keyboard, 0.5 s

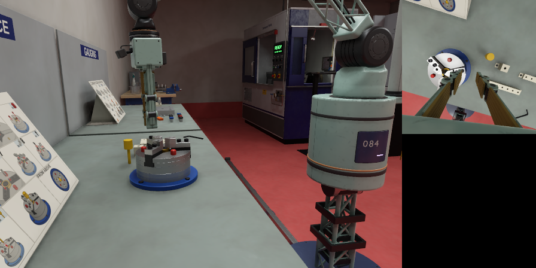R -164 143 855, 2 100 -1, -32 1 95, 47. Camera 307, 0 22 98, 100 1 0

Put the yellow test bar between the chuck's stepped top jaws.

> a79 f29 w42
